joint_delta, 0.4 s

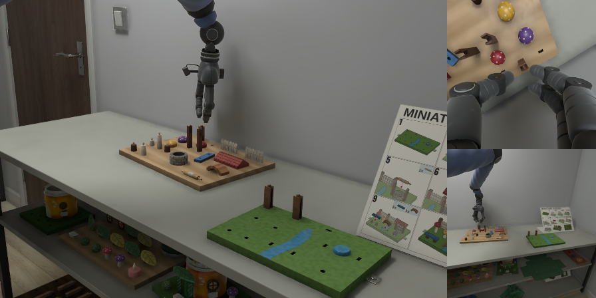R joints -41 126 18 94 -54 29 82, 739 -623 114, 3 10 -99, 77 63 9, 24, tips 0 -24 177, 15 22 178, -15 23 178. Torso joints 609. Base. Camera -588 -1389 475, 85 44 -30, 47 -88 2

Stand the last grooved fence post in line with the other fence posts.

R485499506499514495504500t500500500i500500500m500500500 B500500500
